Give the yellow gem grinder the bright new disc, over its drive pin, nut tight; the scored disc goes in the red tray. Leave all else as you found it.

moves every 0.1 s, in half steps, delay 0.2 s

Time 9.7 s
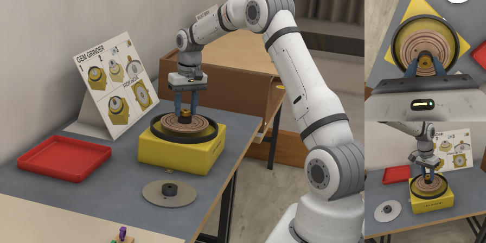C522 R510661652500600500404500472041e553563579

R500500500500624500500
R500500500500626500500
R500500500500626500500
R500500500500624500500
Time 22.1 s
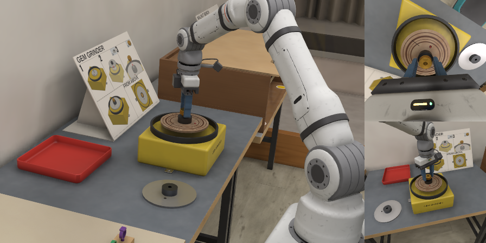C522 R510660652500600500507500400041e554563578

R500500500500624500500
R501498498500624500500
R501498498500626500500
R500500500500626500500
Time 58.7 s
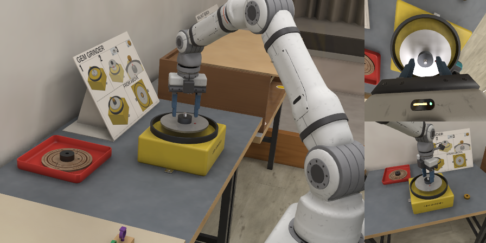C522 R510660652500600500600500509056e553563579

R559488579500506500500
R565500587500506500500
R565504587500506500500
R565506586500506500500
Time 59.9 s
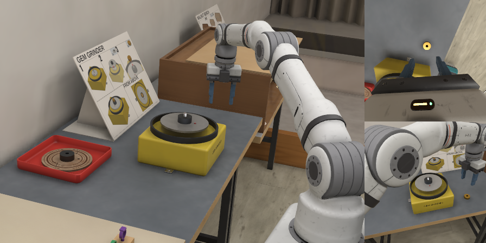C522 R541667694500600499600500499056e566595605

R499560502
R500532500
R500512500
hold
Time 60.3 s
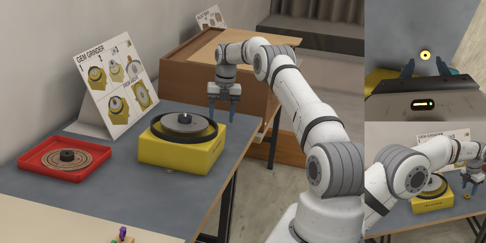C522 R543683696500600500600500498056e566603608

hold
R500520500500500500491
R502542501
R502550501
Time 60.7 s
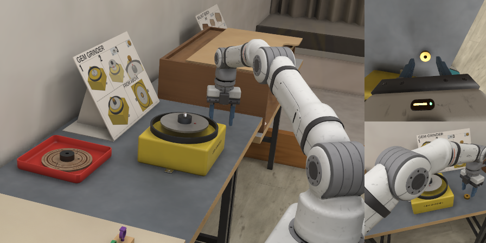C522 R543685696500600500600500498056e566604609

R500542500
R500522500
R501510498
R500500500
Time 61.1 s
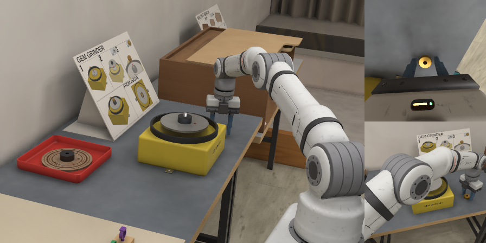C522 R543694696500600500600500498047e566608610

R500498500500500500460
R500500500500500500460
R500500500500500500460
R500498500500500500460
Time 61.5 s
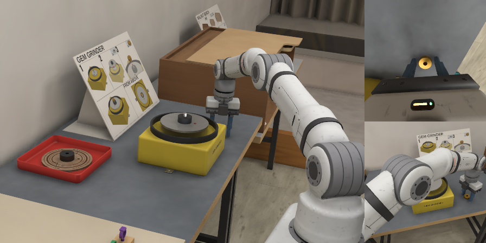C522 R543694696500600500600500498045e566609610

hold
hold
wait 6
R501474498
R501446498
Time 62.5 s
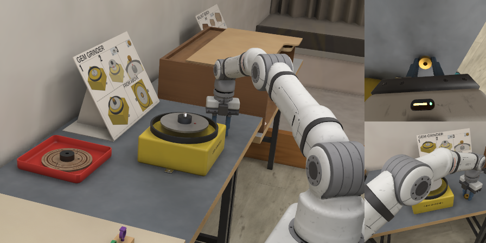C522 R543695696500600500600500498033e566609610

R501416498
R501402498
R496394492500498500500
R488394484500496500500
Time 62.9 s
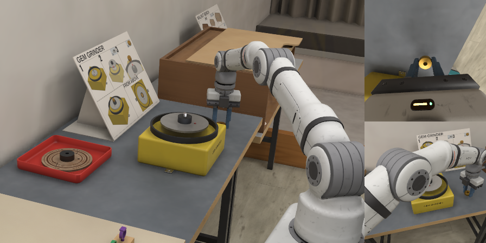C522 R543682696500600500600500498033e567601608

R477402468500494500500
R464414453500490500500
R455432438500488500500
R445450428498486499500
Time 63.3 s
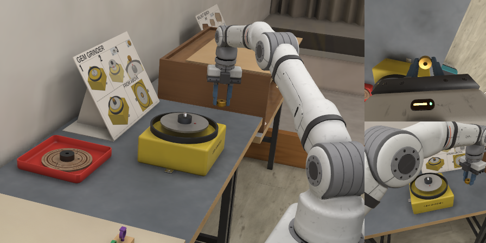C522 R541664692500600500600500501033e566591604

R441472421498484499500
R438486418500482500500
R438494416499482502500
R438496416499482502500
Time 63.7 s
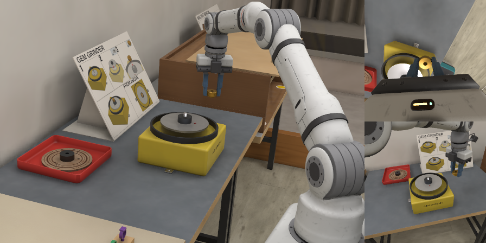C522 R530653678500600500599500511033e562575593

R438498418498482499500
R441500421498484499500
R456510440500488500500
R473520464500492500500
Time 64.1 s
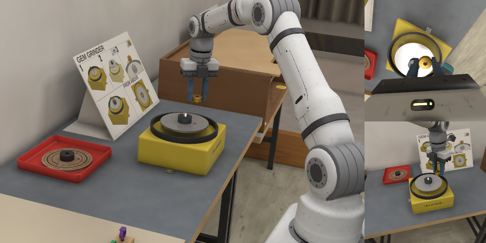C522 R517652660500600500597500524033e557564581

R488516486
R497506497
R501498498499500502500
R503498499
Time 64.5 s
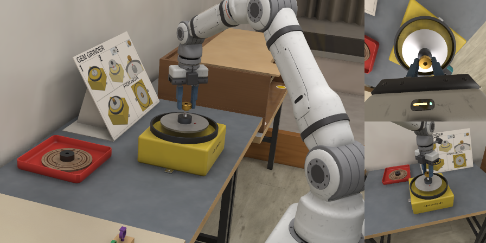C522 R510655652501600500595499530033e554561577

hold
hold
hold
R500508500
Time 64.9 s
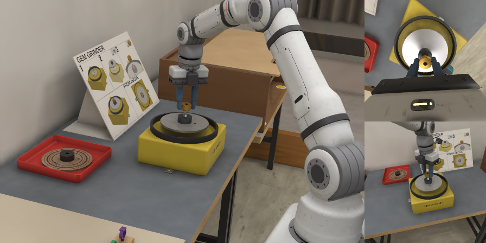C522 R511655651500600500595500530033e554561577

R497516501
R497520501
R500516500
hold
R501502498
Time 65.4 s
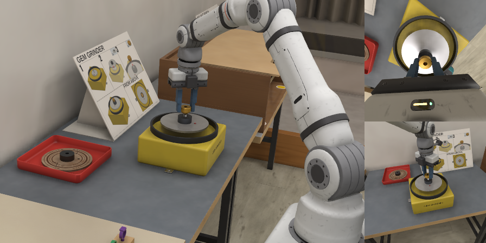C522 R510658652500600500595500530033e554562578

R501500498
hold
R501500498500508500500
R501500498500550500500
R501500498500596500500
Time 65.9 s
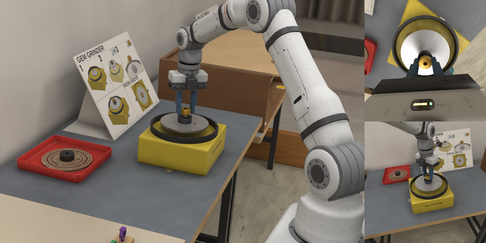C522 R510659652500600500595500530033e554563578

R501500498500620500500
R501500498500624500500
R499500497500626500500
R499500497500626500500
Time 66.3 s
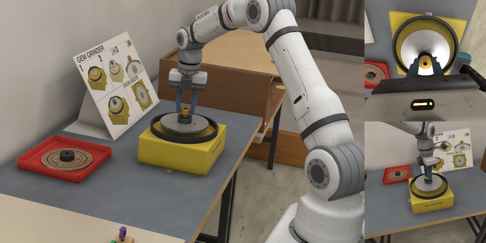C522 R510659652500600500597500475033e554562578

R498500499500626500500
R498500499500626500500
R498500499500628500500
R498500499500626500500
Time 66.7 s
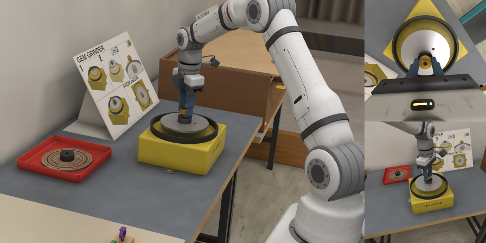C522 R511659652500600500541500409033e554562578

R498500499500626500500
R498500499500626500500
R497500501500626500500
R497500501500626500500
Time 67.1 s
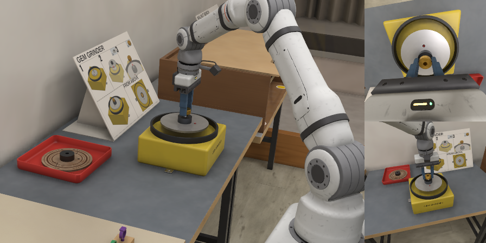C522 R511659651500600500444500417033e554562578

R499500502500626500500
R499500502500624500500
R499500502500624500500
R499500502500626500500
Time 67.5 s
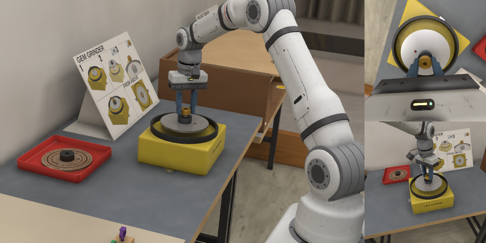C522 R510659651500600500402500482033e554563578

R499500502500626500500
R499500502500624500500
R502500501500624500500
R502500501500626500500
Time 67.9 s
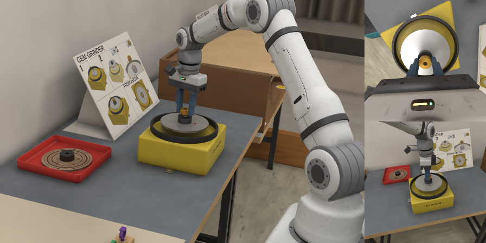C522 R510659651500600500425500566033e554563578

R502500501500626500500
R502500501500626500500
R502500501500624500500
R502500501500616500500
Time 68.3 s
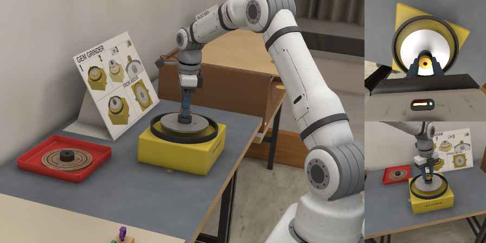C522 R510659652500600500504500600033e554563578

R501500498500576500500
hold
R501500498
hold
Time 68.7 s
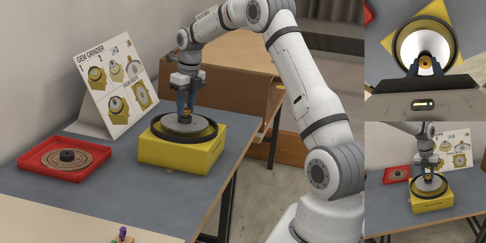C522 R510659652500600500572500569033e554562578

R501500498498500499510
R501500498500500500508
hold
hold
R500500500498492499500
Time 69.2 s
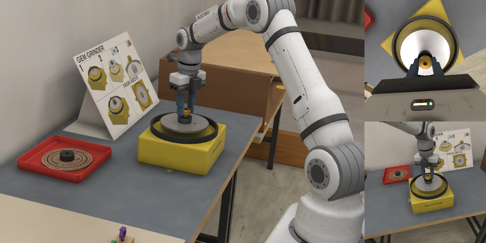C522 R510660652500600500574500567036e554563578

R500500500498450499500
R500498500500404500500
R502496501500380500500
R502496501500376500500
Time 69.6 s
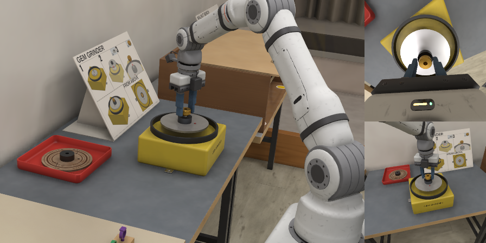C522 R510660652500600500556500583041e554563578

R500500500500374500500
R501500498500374500500
R501498498500376500500
R500498500499376502500
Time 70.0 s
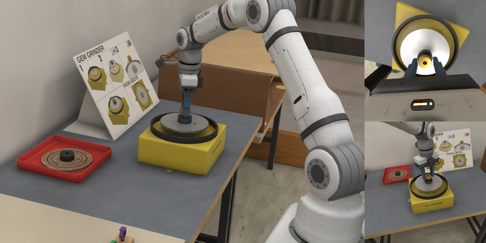C522 R510659652500600500481500598041e554563578

R500500500500374500500
R500500500500374500500
R500500500500376500500
R500500500500376500500
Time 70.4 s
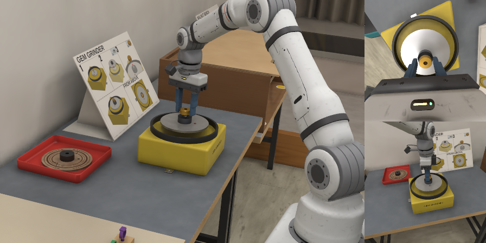C522 R510659652500600500407500536041e554562578

R500500500500376500500
R500500500500374500500
R500500500500374500500
R502500501500376500500
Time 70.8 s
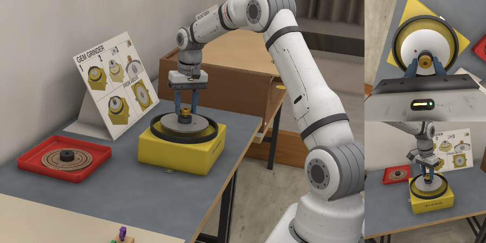C522 R510659651500600500408500460041e554562578

R500498500500376500500
R500498500500376500500
R500500500500374500500
R500500500500374500500
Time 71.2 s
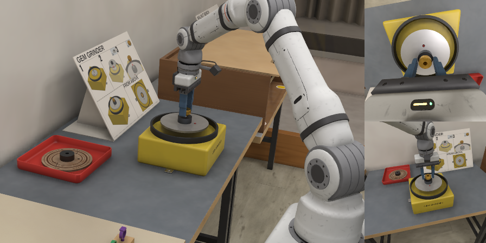C522 R510659652500600500486500401041e554562578

R500500500500376500500
R500500500500376500500
R501500498502374501500
R501498498502374501500
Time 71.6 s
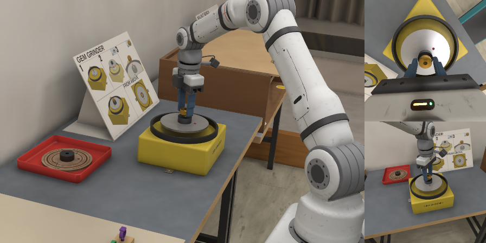C522 R510659652500600500560500420041e554563578

R500498500500376500500
R500500500500384500460
R500502500500426500500
R502498501500470500500
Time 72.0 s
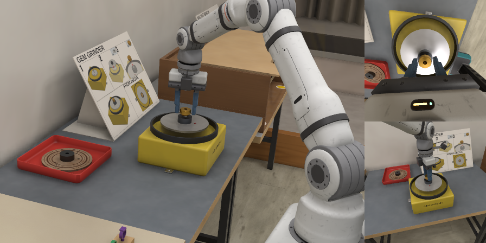C522 R510659652500600500600500508041e554562578

hold
hold
hold
R500500500500510500500
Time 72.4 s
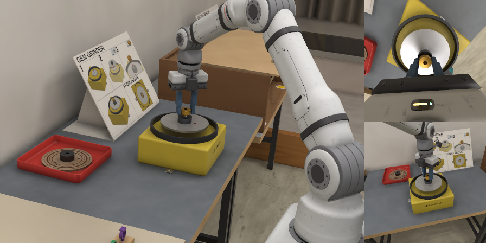C522 R510659651500600500595500531033e554562578

R500500500500552500500
R500500500500596500500
R500500500500620500500
R502500501500624500500
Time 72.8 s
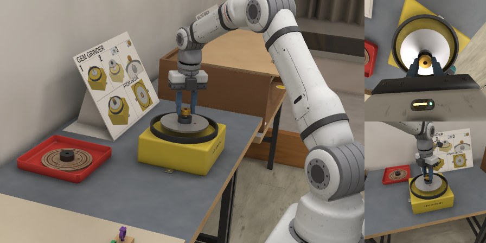C522 R510659651500600500599500517033e554562578

R502500501500624500500
R502500501500626500500
R502500501500626500500
R502500501500624500500
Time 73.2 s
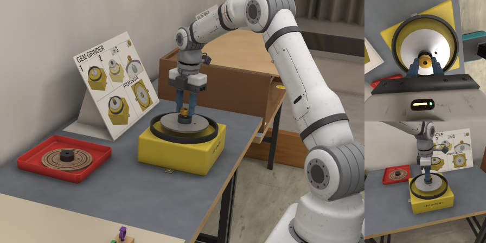C522 R510659651500600500576500435033e554562578

R502500501500624500500
R503500499500626500500
R503500499500626500500
R503500499500626500500
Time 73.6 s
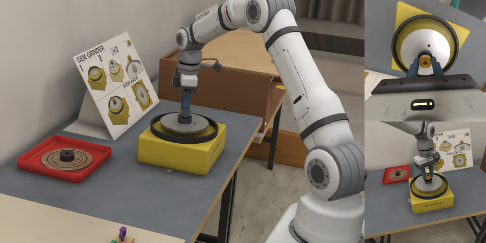C522 R510659652500600500497500400033e554563578

R503500499500624500500
R503500499500624500500
R503500499500626500500
R501500498500626500500
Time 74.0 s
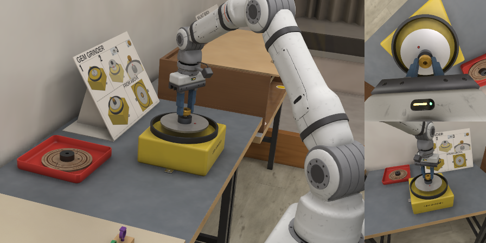C522 R510659652500600500420500441033e554563578

R501500498500624500500
R501500498500624500500
R501500498500626500500
R501500498500626500500
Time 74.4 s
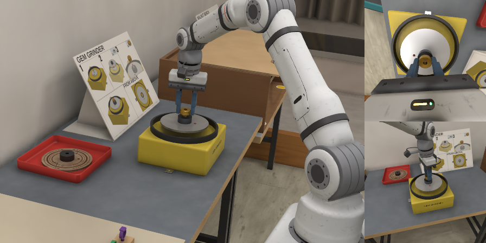C522 R510659652500600500403500526033e554562578

R501500498500624500500
R501500498500624500500
R501500498500626500500
R500500500500626500500
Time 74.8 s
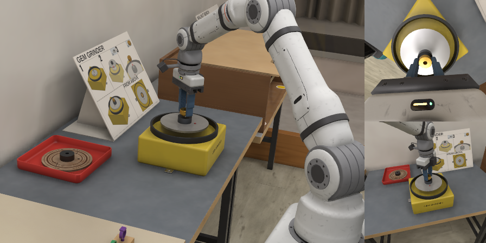C522 R511659652500600500460500592033e554562578

R500500500500626500500
R500500500500616500500
R500500500500574500500
R500500500500530500500
